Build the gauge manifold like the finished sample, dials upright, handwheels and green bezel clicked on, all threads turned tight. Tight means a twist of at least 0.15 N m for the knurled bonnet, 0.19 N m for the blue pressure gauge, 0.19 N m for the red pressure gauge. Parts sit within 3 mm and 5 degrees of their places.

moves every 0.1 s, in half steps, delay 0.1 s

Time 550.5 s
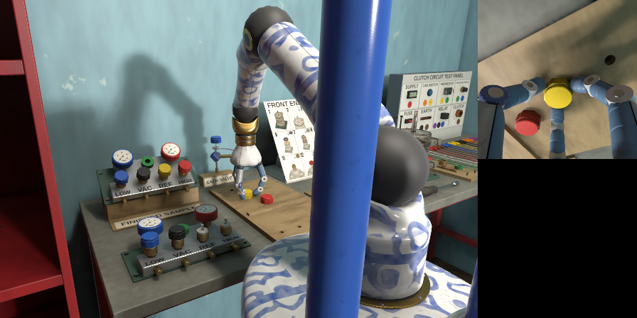C517 R507599492500600500544500590034t500476647i522513647m478513647e517491425

Rt500506497i492495496m508495496
Rt500513494i484490492m517491491
R500498500t500519490i477487487m523487486
R500490500t500518491i478488488m522487487
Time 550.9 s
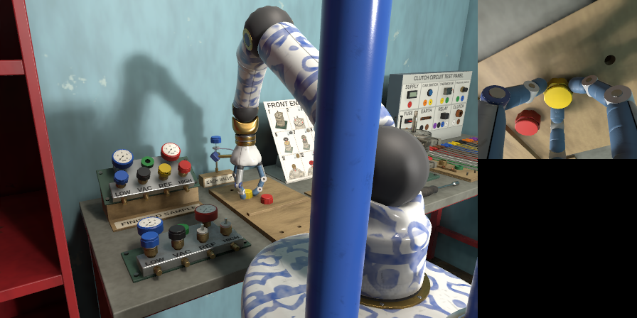C517 R507599492500600500544500590031t500478646i521512646m480512646e517491425

R499482498m521487488
R495474482t500517493
R489470464
R479466440500498500500e486458451
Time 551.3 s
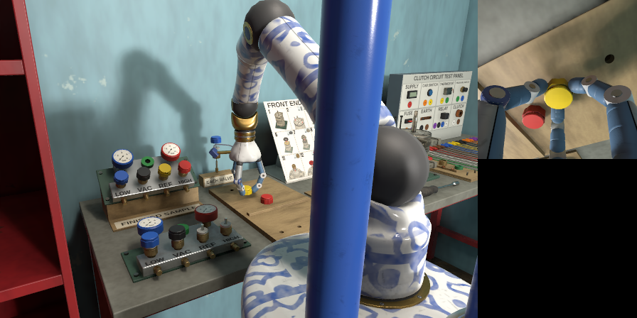C517 R506594489500600500544500590030t500478646i521512646m480512646e517489423

R469466421e486450438
R466468410
R465470406
R465474408
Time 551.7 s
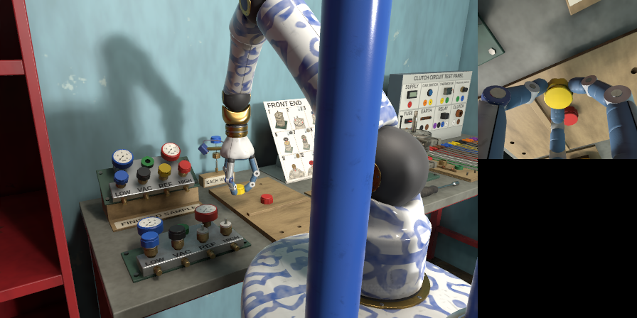C517 R500588472500600501543499590030t500478646i521512646m480512646e515478410

R463474405498498499500
R465476406
R464478403
R463482405
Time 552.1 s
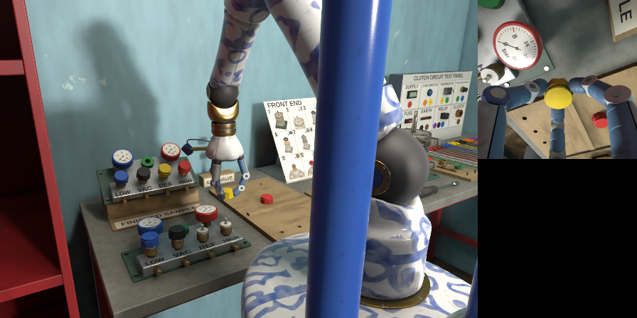C517 R492582451500600501542499591030t500478646i521512646m480512646e516468395

R463486405498498499500t500517492i478490489m521486488
R467492408
R469496415
R475498431
